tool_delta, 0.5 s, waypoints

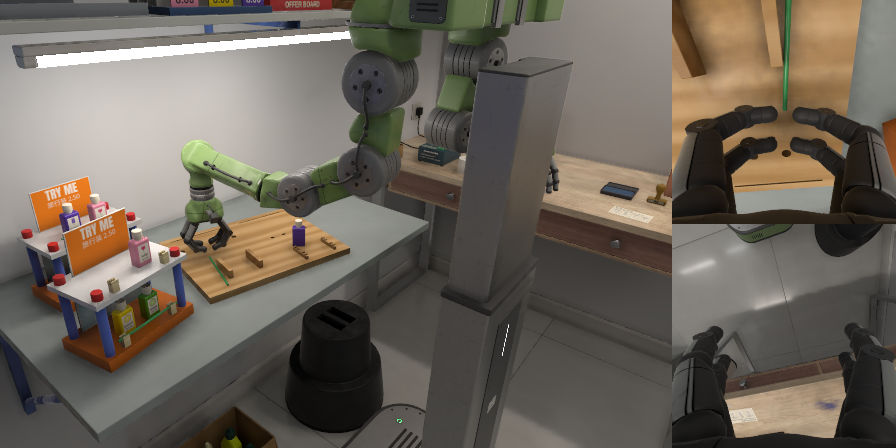R 642 551 1480, 0 100 0, -60 0 80, 126, tips 18 -74 147, 18 74 147, -18 74 147, -18 -74 147. L -327 634 1143, 0 100 0, -87 0 -50, 13, tips 18 15 130, 18 -14 130, -18 -15 130, -18 15 131. Base. Camera 677, 1 44 90, 100 -2 0

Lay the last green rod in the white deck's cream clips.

R500500500m500500500r500500500 L500500527t500500500i500500500m500500500r500500500 B500500500
